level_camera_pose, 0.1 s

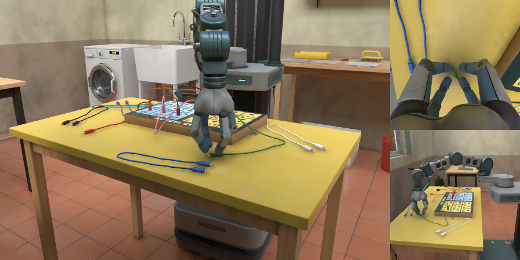R 48 317 848, 0 100 0, 89 0 45, 32, tips 0 -25 157, 25 0 158, 0 25 158, -25 0 157. Base. Camera 349, 0 31 95, 100 1 0
R512579462500600500589500545032t500500500i500500500m500500500r500500500 B500500500

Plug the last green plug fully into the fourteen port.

R512581462500600499589500545032t500500501r499500500
